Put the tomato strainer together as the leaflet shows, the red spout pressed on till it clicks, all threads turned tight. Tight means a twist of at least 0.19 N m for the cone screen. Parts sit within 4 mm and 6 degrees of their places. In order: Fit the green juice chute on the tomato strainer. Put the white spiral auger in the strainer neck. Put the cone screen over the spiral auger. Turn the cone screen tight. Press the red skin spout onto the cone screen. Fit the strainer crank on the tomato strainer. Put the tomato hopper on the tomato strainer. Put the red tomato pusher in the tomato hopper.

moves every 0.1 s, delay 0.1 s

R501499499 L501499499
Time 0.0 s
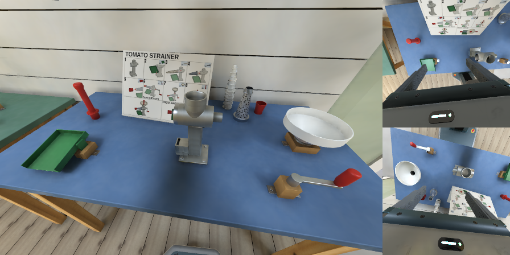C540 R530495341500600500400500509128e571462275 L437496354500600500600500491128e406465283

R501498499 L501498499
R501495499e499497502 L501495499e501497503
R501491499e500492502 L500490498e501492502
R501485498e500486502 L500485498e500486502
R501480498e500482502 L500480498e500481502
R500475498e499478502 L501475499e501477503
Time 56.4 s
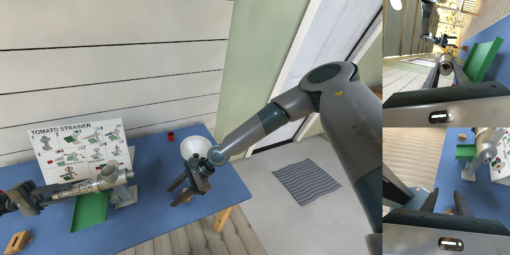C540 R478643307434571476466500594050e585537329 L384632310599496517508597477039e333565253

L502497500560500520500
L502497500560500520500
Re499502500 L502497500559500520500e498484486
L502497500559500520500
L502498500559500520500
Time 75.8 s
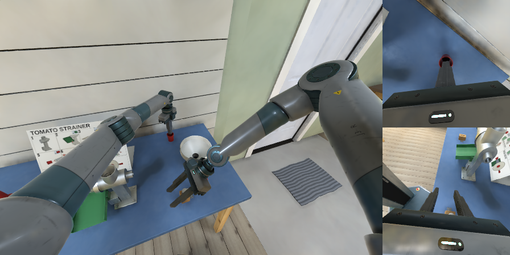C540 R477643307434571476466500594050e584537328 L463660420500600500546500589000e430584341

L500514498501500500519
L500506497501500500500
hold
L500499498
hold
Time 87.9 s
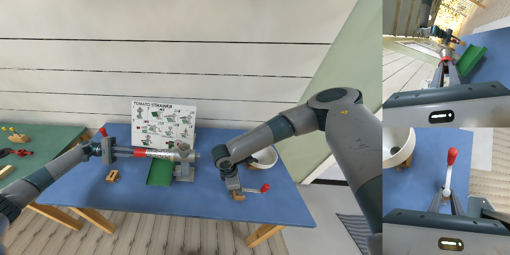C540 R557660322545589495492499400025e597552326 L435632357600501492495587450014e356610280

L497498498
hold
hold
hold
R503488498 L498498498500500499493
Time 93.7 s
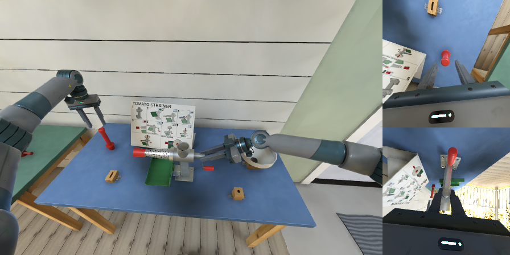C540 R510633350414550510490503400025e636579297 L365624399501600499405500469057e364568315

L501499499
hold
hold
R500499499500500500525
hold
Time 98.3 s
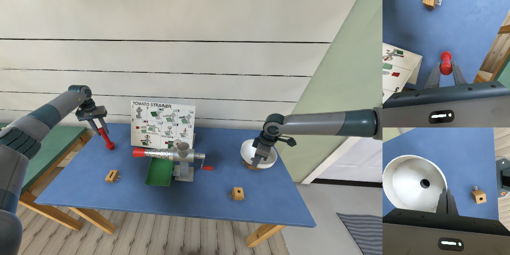C540 R579651350501600501448501415001e636546299 L366641400500600500405500468032e366576314

R500500498499500501500
L500498499
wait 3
R501487499 L502481498500502500500
R501474499 L506465496500505500500
R501462499 L518450489500518500500
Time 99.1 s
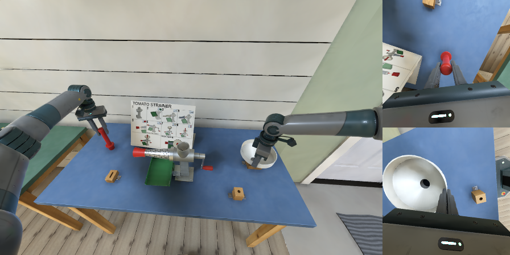C540 R579650350500600500448501415001e636546298 L366640400500600500405500468032e366575314

R498458498500498500500 L531445481500532500500
R487455499500489500500e494478502 L542443473500543500500
R473452501500476500500e485475510 L547443468500548499500
R459449503500464500500e476473518 L549444465499549499500e490479492
R450448503500455500500e471475522 L549444462499548499500e490468494
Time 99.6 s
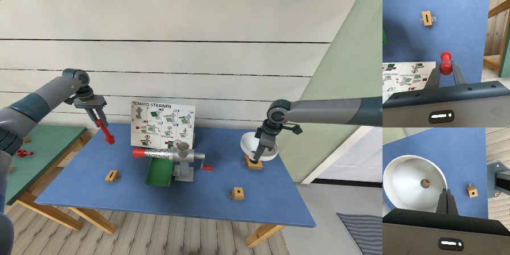C540 R575634350500600500458500409001e636538297 L378619393499600501401499512032e360568310

R445447503500451501500e467474523 L548444460499547500500e492461494
R444447502500449501500e464475524 L549443458499547499500e495454493
R444446502501448501500e462476523 L549443458498547499500e498453496
R444446501501448501500e461478522 L549443458498547499500e502449497
R444446500501448501500e461479520 L548444459499547500500e505449498
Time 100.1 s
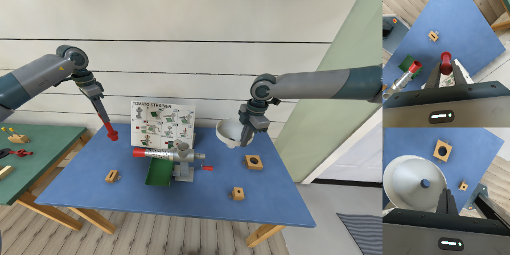C540 R553612352499600499526499403001e623527306 L398596377500600501431499572032e356552306

R444447497501448501500e460481519 L547444459499547500500e508450498
R444448494502447501500e459482518 L544444460499549500500e510451498
R443453493502446502500e458485518 L541445461499551500500e512451497
R441466495502447502500e454492520 L536447462499553500500e512452495
R441481498502451502500e453500522 L532450465499553500500e512454493
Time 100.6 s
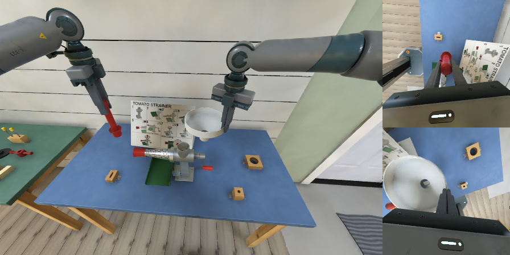C540 R529590351499600499586501449001e607518313 L416573361500600501494499600032e358531304

R454502500501463501500 L524460472499544500500e511462493
R471516500501477501500 L517470480499533500500e509474496
R487517500501489501500 L511482488499519500500e506486499
hold
L504496496500503500500
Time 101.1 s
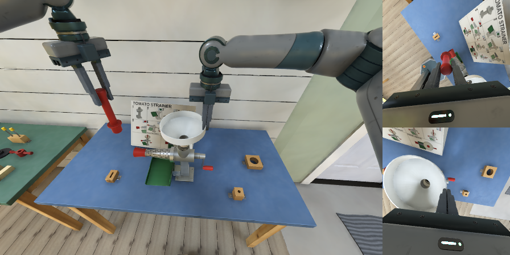C540 R512590351498600499600502497001e593520321 L426558350500600500549500587032e362517301

hold
hold
hold
R501503499
R501508499501500501500
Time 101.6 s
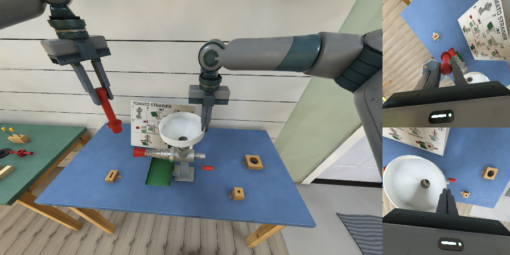C540 R511591351498600500600502498001e593520321 L426558350500600500552500586032e362517301

R501512498
R500513498
R501516498500500501500
R501518499
R501516499
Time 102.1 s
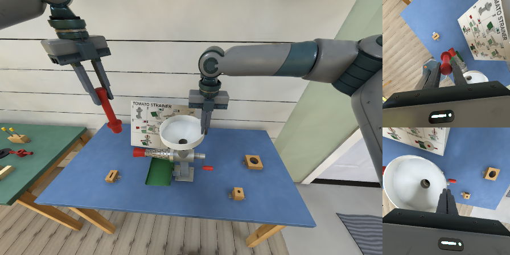C540 R511596351497600500600503498001e593523322 L426558350500600500552500586032e362517301

R501511499
hold
R501502498
hold
hold
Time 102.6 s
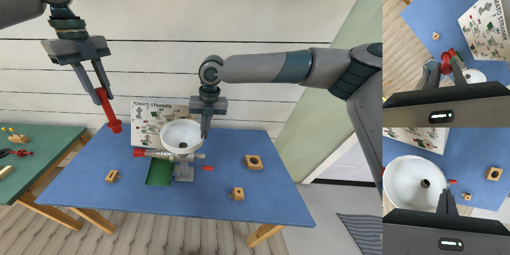C540 R511601351497600500600503498001e594526323 L426558350500600500552500586032e362517301

hold
R501499499500500500523 L513497500500493500500
L528495502500484500500
L547492504501471500500
R502497499 L562490506501462500500e542471524
R502486499 L570489507501456500500e551466525
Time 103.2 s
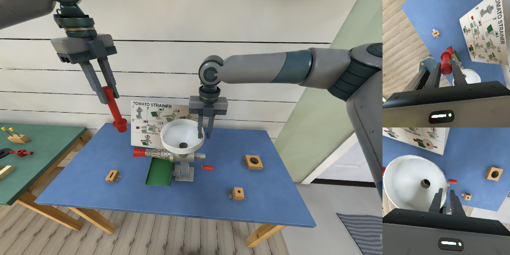C540 R511601351497600500600503497024e594526323 L433557351500600500538500593032e367514304

R502473499 L573489506501454499500e555466523
R503464498e500481493 L571490504501452499500e555468520
R508463496501500500526e504480491 L568492502501451499500e554470516
R527470488e524485485 L563496500501450499500e552472512
R549479481500500500500e545493477 L560499498501449499500e550475509
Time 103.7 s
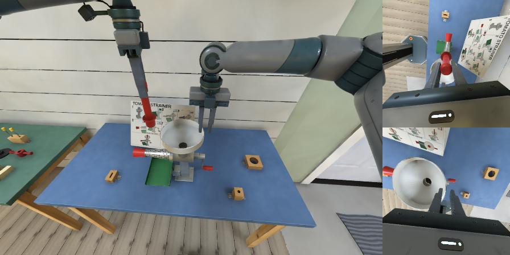C540 R512591351497600500600503497032e594521320 L462553353500600500472500596032e388499313

R566484476e560498469 L558502496501450499500e548477506
R574484474e564500463 L555506495501453499500e547480505
R572482474e562502460 L544518495501467499500
R565482475e554503461 L530532497501482499500
R544486482e536502472 L515544498
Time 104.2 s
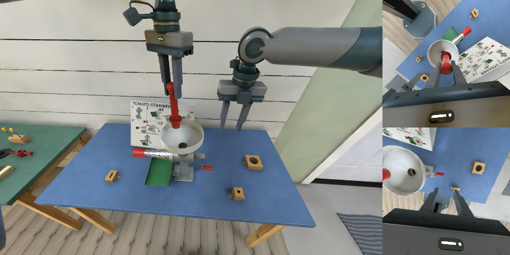C540 R536583343496600501600504497050e616518307 L485555352500600501418499557032e407489315

L505547499
L499540500
L498529499
L498516498500500500500
R500499498
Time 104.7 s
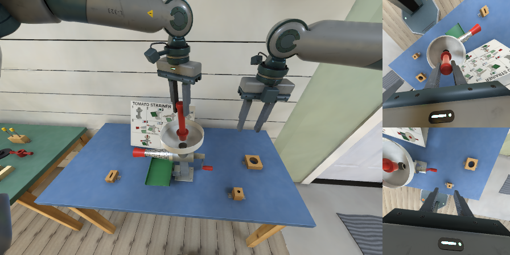C540 R548580338497600500600503497050e626519300 L489572352500600501415500553032e410495320

L500501498
hold
hold
hold
hold
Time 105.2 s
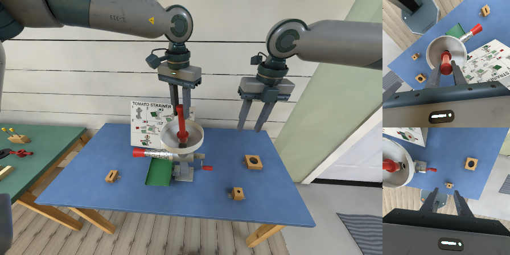C540 R548580338497600500600503497050e625519300 L489574352500600501415499552032e410495321

hold
R498499498 L498499499
hold
L498499499
hold
hold
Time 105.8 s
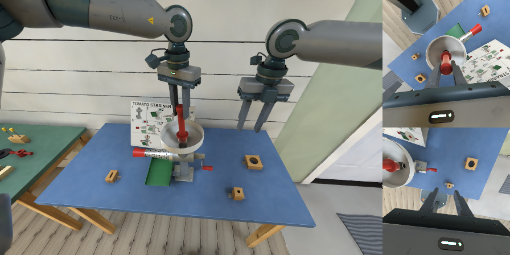C540 R547580338497600500600503498050e625519300 L489575352500600501415499553032e410495321

hold
L499509498
L498519497500499499500
L498526498
L498525499
L499524499
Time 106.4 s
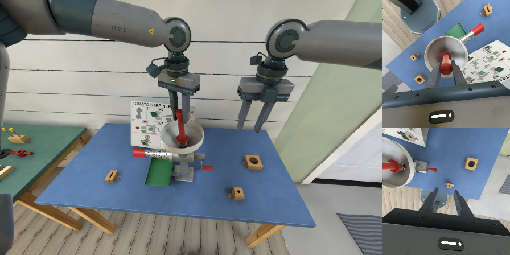C540 R547580338497600500600503498050e625519300 L488581352501600501414500552032e409498322

L499524498
L499521498e503508506
L499515498
L500508499
hold
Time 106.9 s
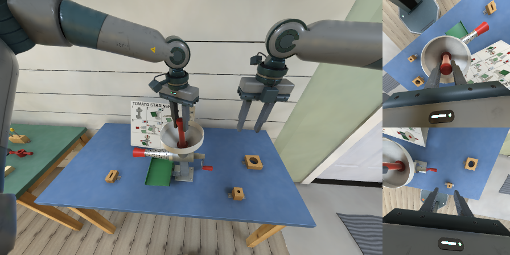C540 R547580338497600500600503497050e625519300 L488590352501600501414500552032e409501324

hold
L499500498
hold
hold
L499500499500500500525
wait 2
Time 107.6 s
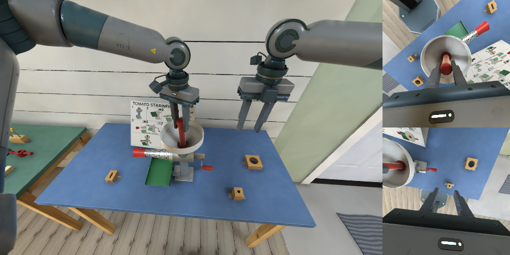C540 R547580338497600500600503497050e625519300 L488590352501600502414500552040e409501325

hold
L499491498
L499476498
L499462498
L499455497
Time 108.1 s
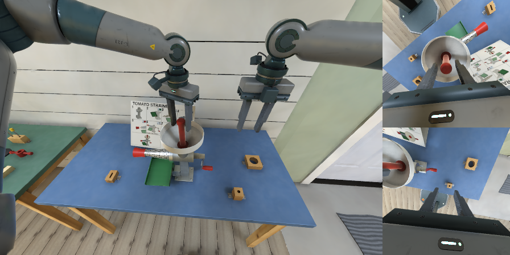C540 R547580338497600500600503497050e625519300 L488586352501600502414500552057e409500324

L494457486
L485464468
L476472452e473481473
L471477442e467482469
L473481446e470486472
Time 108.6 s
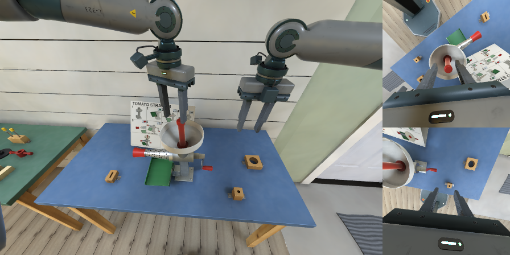C540 R547580338497600500600503497050e625519300 L483571341501600502414500552057e403493316

L479486457e477491479
R500499500 L486492472
L493496485
hold
hold
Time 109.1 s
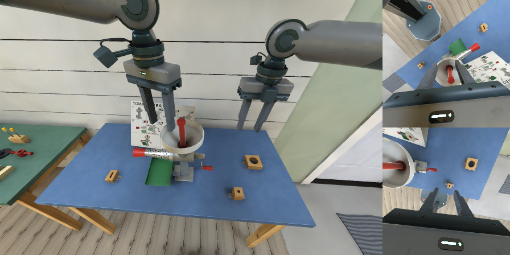C540 R548580339497600500600503497050e625519300 L476566328501600502414500552057e393488307

hold
hold
hold
hold
hold
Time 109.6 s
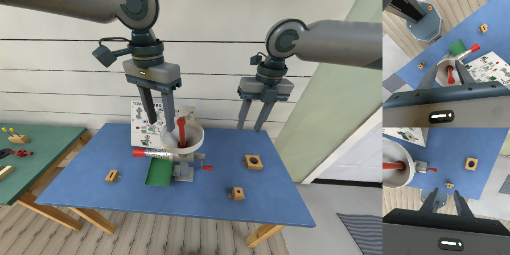C540 R547580339497600500600503498050e625519300 L476566328501600502414500552057e393488307

hold
hold
hold
hold
hold
